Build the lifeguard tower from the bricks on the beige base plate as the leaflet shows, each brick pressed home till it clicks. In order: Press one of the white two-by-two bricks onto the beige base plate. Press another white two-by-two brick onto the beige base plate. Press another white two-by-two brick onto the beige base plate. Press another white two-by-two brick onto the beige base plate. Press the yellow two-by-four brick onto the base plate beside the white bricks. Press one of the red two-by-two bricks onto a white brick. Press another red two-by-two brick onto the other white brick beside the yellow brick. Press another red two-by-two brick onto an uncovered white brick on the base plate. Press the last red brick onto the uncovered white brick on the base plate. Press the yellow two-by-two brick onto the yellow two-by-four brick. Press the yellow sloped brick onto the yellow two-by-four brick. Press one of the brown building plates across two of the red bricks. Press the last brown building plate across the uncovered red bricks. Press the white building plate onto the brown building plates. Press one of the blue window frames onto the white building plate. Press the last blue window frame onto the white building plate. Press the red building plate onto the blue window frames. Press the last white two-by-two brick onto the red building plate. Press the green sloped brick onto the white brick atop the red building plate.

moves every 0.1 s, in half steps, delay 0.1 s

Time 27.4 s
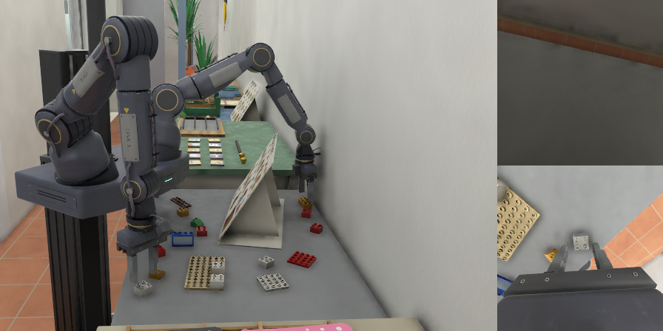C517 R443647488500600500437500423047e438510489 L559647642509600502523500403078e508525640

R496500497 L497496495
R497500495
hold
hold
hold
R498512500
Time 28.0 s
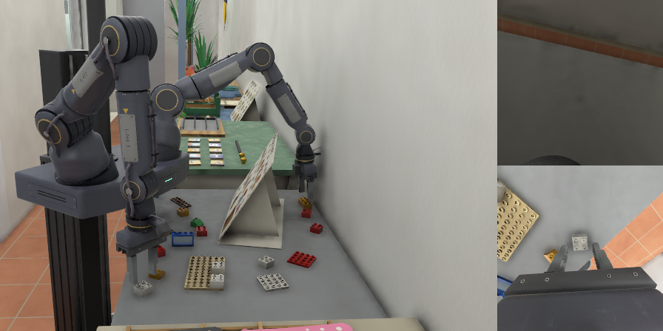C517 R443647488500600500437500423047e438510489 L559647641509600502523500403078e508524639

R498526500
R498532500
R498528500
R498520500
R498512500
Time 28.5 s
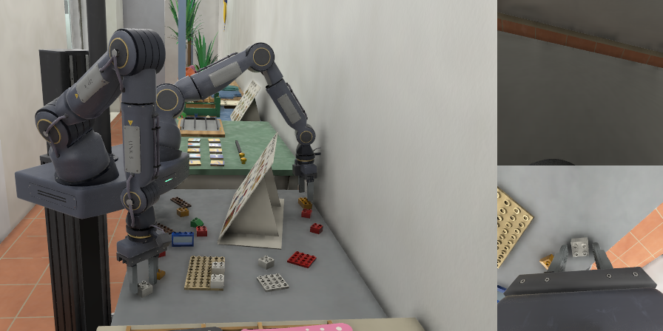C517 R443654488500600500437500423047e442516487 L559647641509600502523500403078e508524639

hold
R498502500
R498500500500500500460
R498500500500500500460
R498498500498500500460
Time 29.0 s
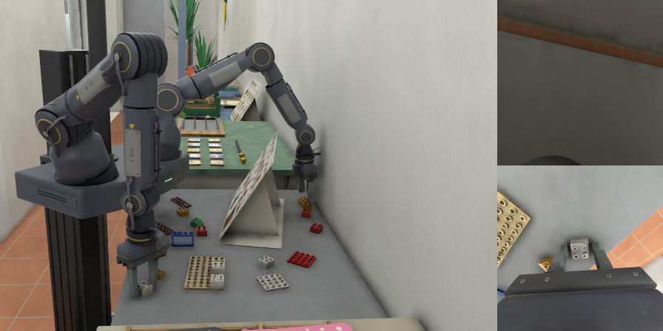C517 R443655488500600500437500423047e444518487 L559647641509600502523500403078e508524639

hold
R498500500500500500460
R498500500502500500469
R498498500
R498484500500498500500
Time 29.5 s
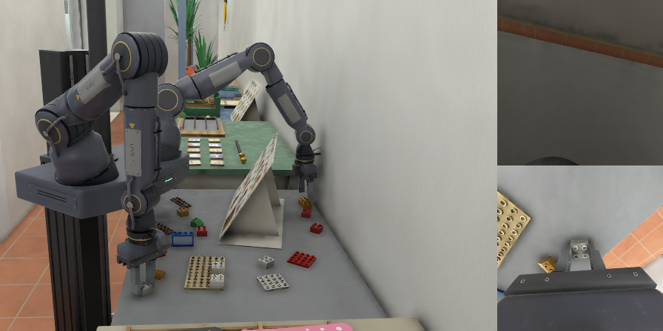C517 R443655487500600500437500423031e444518487 L559647641509600502523500403078e508524639

R500468502500494500500
R510458512500484500500
R522456523500474500500
R536464535500468500500
R546476546500464500500
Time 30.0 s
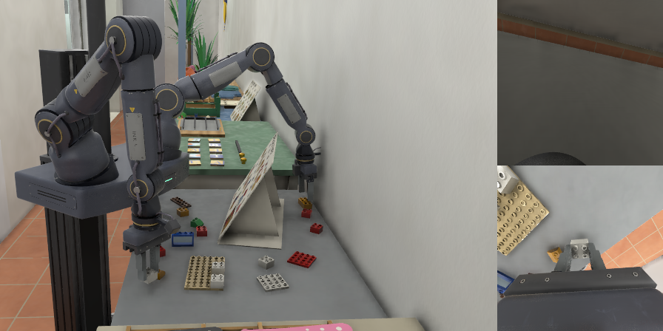C517 R447646491500600500449500414031e440510491 L559647641509600502523500403078e508524639

R552488549500464500500
R553494551500464500500
R553498551500462500500
R554502549500464498500e522510525
R550504546500466498500e521514518
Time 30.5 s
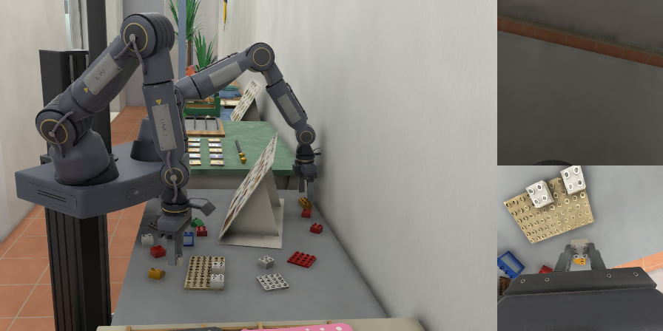C517 R461643504499600500481500402031e445508503 L559647641509600502523500403078e508524639

R541506540500472500500
R527508528500480500500
R515510515500486498500
R507506507500492498500
R501502504
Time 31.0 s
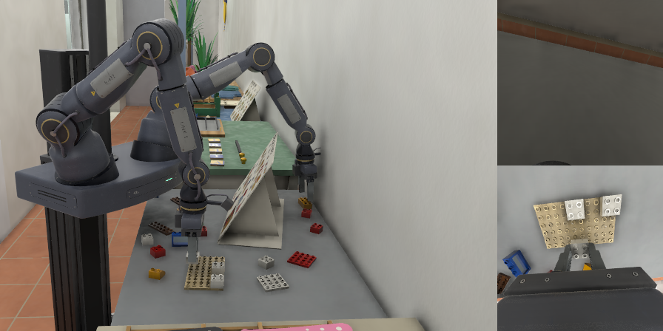C517 R470646512500600500501500400031e450511507 L559647641509600502523500403078e508524639

R500500502500498500500
R498500500
hold
hold
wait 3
R498508498
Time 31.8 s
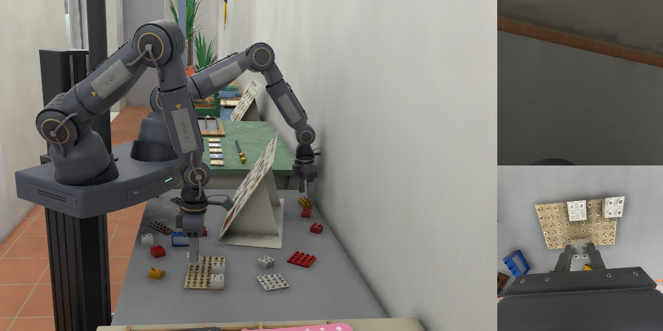C517 R470646513500600500503500400031e450511507 L559647641509600502523500403078e508524639

R500518498500502500500
R500524500
R498524500
R498518500
R498510500
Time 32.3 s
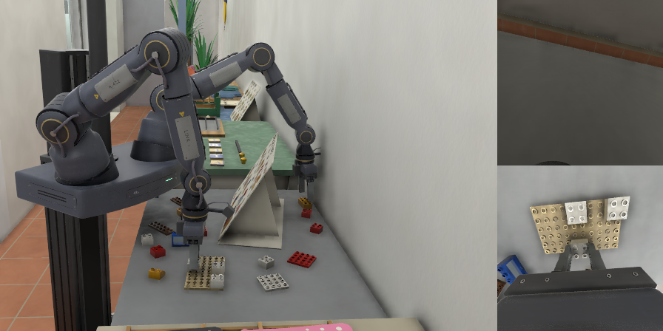C517 R471651513500600500502500400031e453516508 L559647641509600502523500403078e508524639

R496508497
R496512497
R496516499
R496520499
R496524499
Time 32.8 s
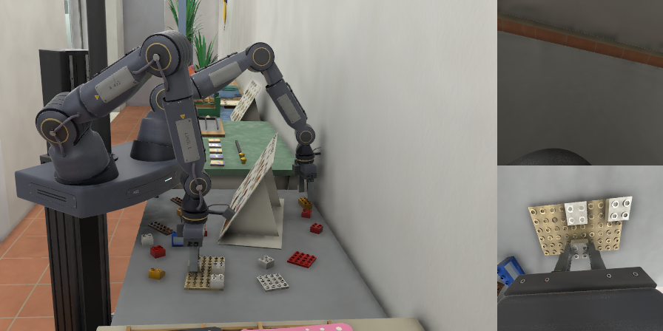C517 R471652513500600500502500400031e454517508 L559647641510600502523499403078e508524639

hold
R496518497
R496514499
R496512499
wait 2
R496502499
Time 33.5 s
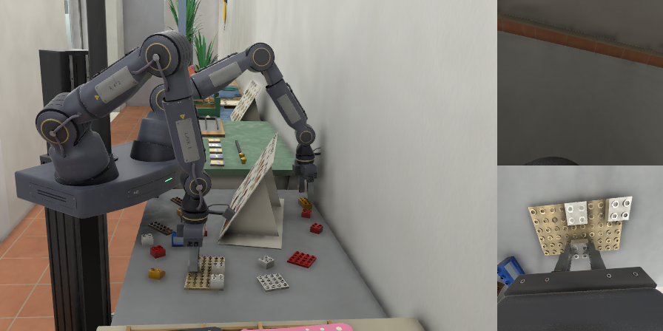C517 R471652513500600500502500400031e454517508 L559647641509600502523500403078e508524639

R494494499
R494492499
hold
hold
hold
R498502498
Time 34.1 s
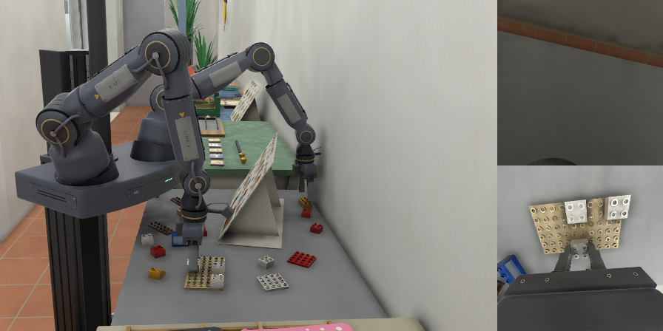C517 R470651513500600500502500400031e454516508 L559647641509600502523500403078e508524639

R498506498
R498510500
R498512500
R498516500
R498522500
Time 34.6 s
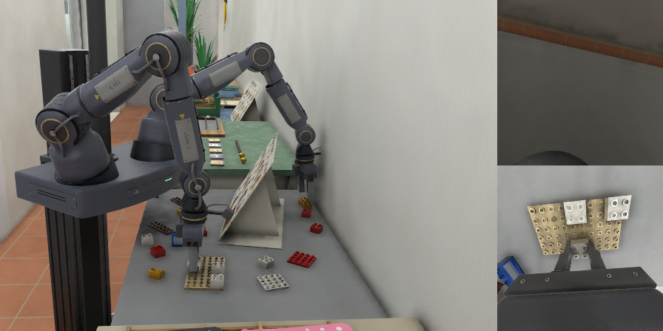C517 R471652512500600500502500400031e454517508 L559647641510600502523500403078e508524639

R498524500
hold
R498520500
R498514500
R498512500
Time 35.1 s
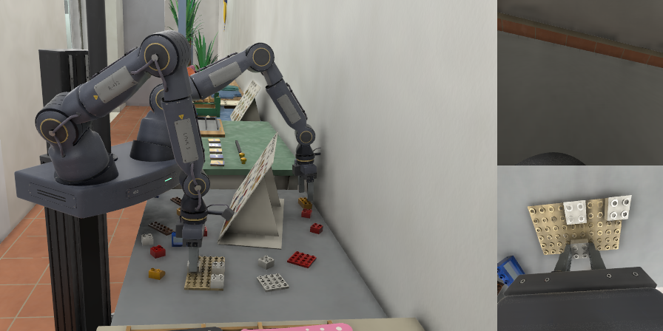C517 R471652512500600500502500400031e454517507 L559647641509600502523500403078e509525639

hold
hold
R498502502 L498498500
R498492502
R498490502
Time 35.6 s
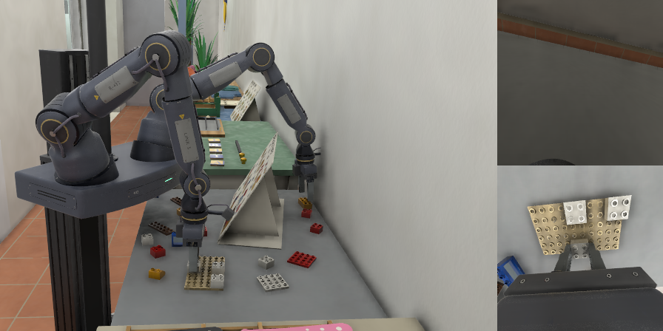C517 R471652512500600500502500400031e454517508 L559647641509600502523500403078e508524639

hold
hold
R498500500
R498504500
R498508500
R498510500
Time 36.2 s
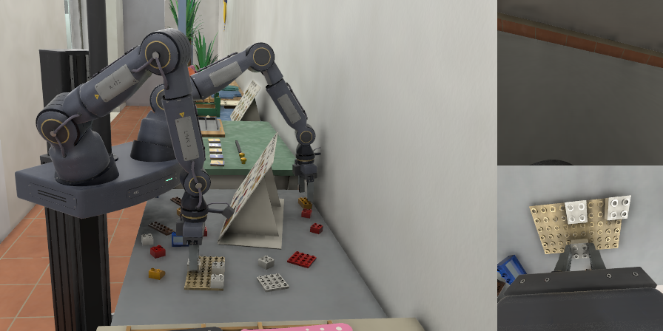C517 R471651513500600500502500400031e454516509 L559647641509600502523500403078e508524639

R498512500
R496514499
R496516499
R498514500
hold
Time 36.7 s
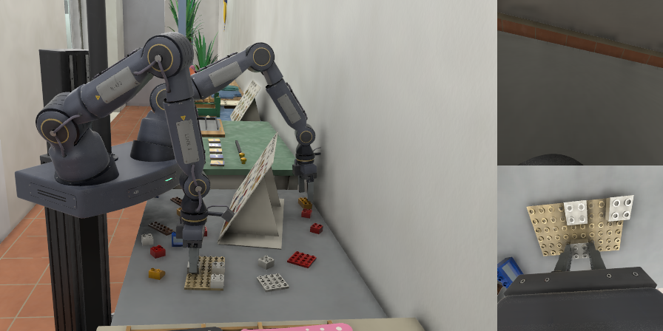C517 R471653513500600500502500400031e455518509 L559647641510600502523500403078e508524639

R496510499
R496504499
hold
hold
R496502499502500500516
hold
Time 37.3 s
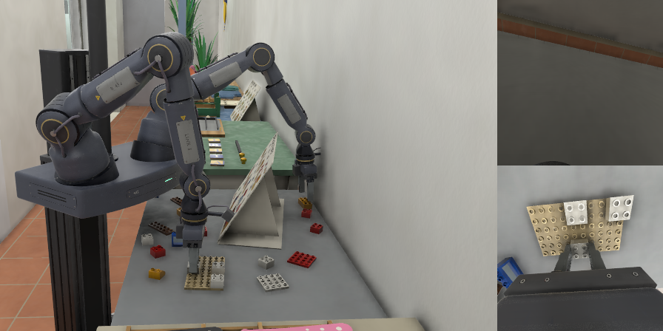C517 R471653513500600500502500400031e455518509 L559647641509600502523500403078e508524639

hold
R498502500
R500498500
R498482500
R500466500500498500500
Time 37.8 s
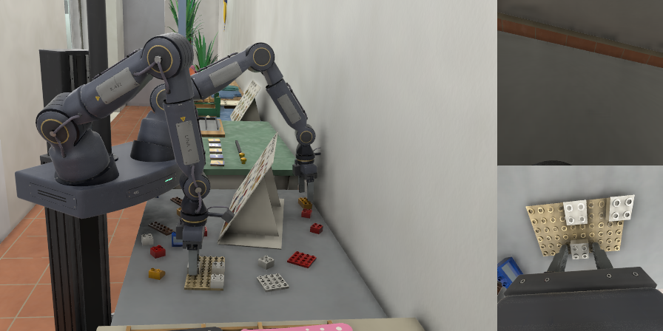C517 R471654513500600500502500400047e455518508 L559647641509600502523500403078e508524639

R515460505500490500500
R535462511500482500500
R556472517500474500500
R569486521500468500500
R577494523500464500500
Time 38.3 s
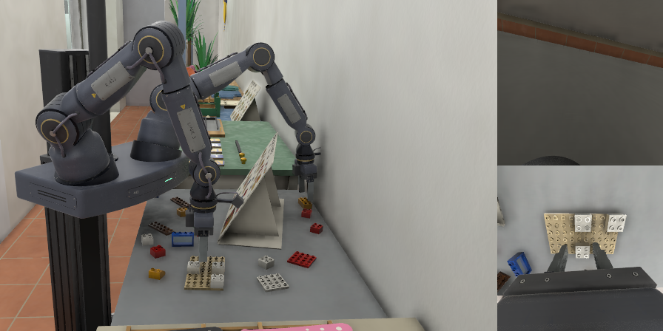C517 R478645515500600500514500401047e451513506 L559647641509600502523500403078e508524639

R577498521500464500500
R577498521500464500500
R577498523500464498500
R577500523500464498500
R575502523500466500500
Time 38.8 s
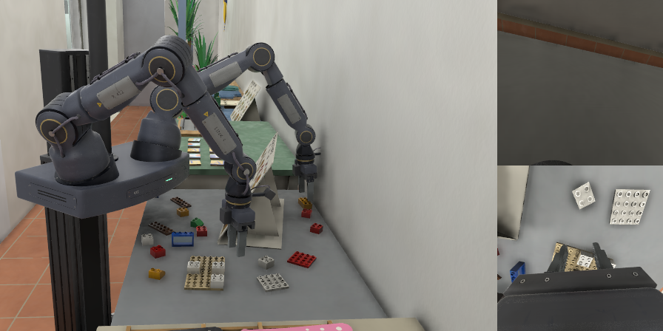C517 R500644521500600500547500411047e456522505 L559647641509600502523500403078e508524639

R570506519500468500500
R558508517500474498500
R540512512500480498500
R525512509500486498500
R511508504500492498500
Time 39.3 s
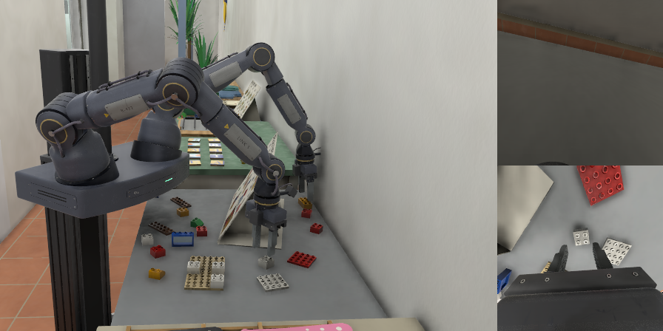C517 R516645526499600500567501426047e462534507 L559647641509600502523500403078e508524639

R502502500
hold
hold
hold
R498512500
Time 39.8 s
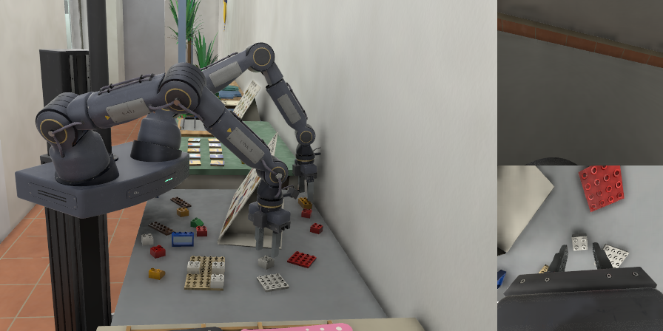C517 R518647526500600500571500429047e463536507 L559647641509600502523500403078e508524639

R496526499
R496532499
R498526500
R498518500
R498512500
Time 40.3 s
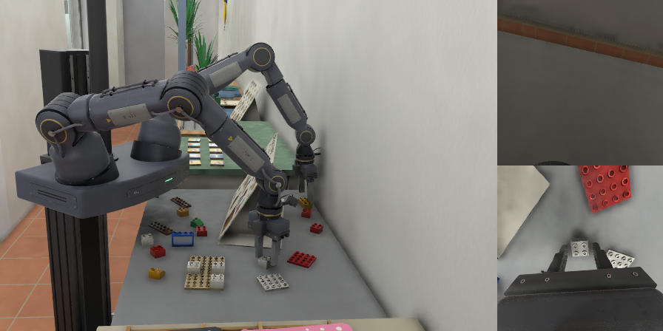C517 R518654526500600500571500429047e465540508 L559647641509600502523500403078e508524639

R498506500
hold
hold
R498498500500500500460
R498498500500500500460
R498498500500500500460
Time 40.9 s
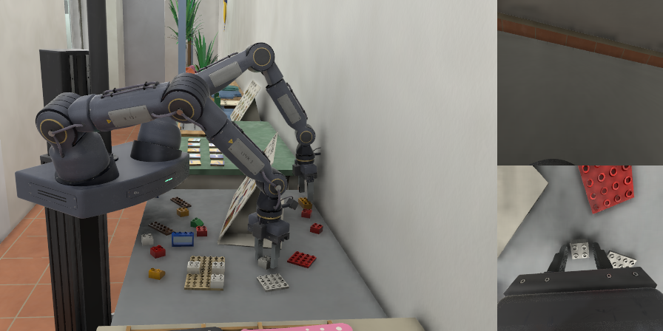C517 R518655526500600500571500429047e465541508 L559647641509600502523500403078e508524639

R496498499500500500460
hold
hold
R498496500
R498482500500498500500
R494466497500494500500
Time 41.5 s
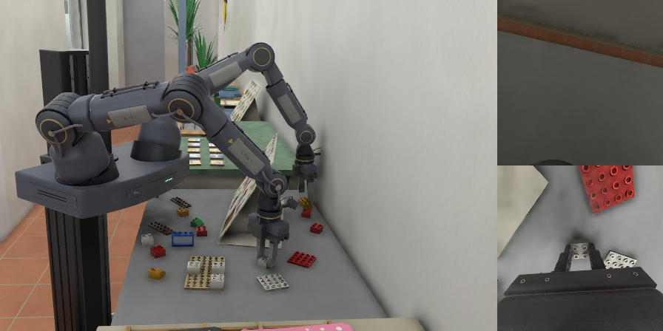C517 R518655526500600500571500429031e465541508 L559647641509600502523500403078e508524639

R478456488500484500500
R460452476500476500500
R442460464500470500500
R427474455500466500500
R420486450500466500500
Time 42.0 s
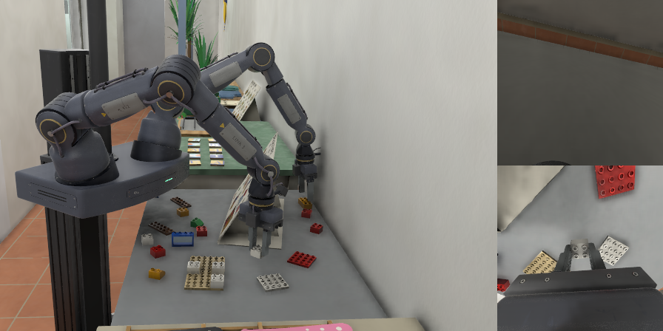C517 R511645522500600500582500442031e459530502 L559647641509600502523500403078e508524639

R418490448500464500500
R418496450500464502500
R418498450500464502500
R418502450500466500500
R420504450500466500500
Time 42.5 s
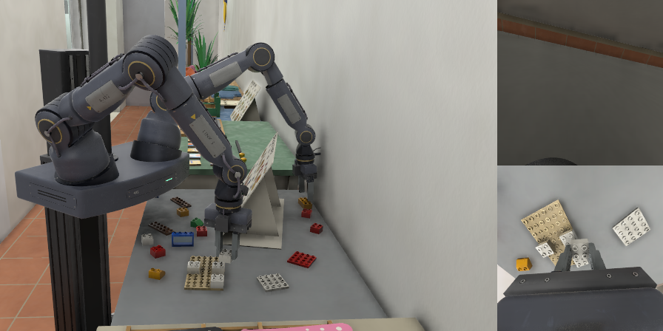C517 R490643508500600500596500472031e447520490 L559647641509600502523500403078e508524639

R425506455500468502500e459492458
R438508462500474502500
R456510473500480500500
R472510485500488500500
R485508493500494500500
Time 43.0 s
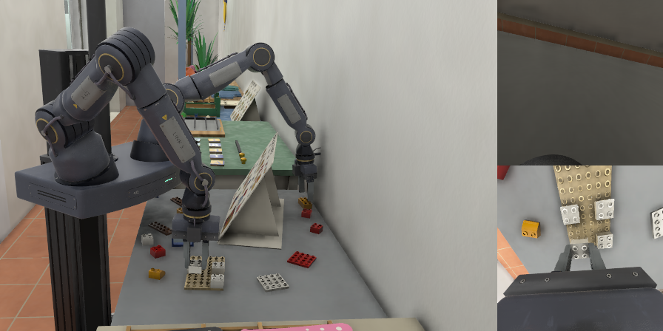C517 R473645498500600500600500499031e438518480 L559647641509600502523500403078e508524639

R493506497500496500500
hold
hold
hold
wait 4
R498508500
